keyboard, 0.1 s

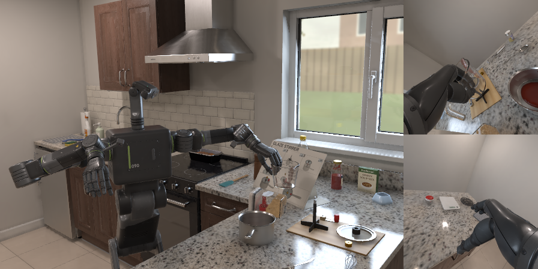R -343 440 1253, 32 88 -34, 0 -36 -93, 96, tips 15 -12 123, 21 106 124, 4 106 125, -13 107 122, -28 104 102. L 294 487 1589, 29 95 -14, -64 30 71, 0, tips 16 -45 122, 20 -63 125, 4 -56 125, -13 -57 120, -27 -61 109. Base. Camera 744, 0 19 98, 100 3 0

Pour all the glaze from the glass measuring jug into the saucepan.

R> d2 s1 L> d1 f1 s1 B 23 11 -1.1
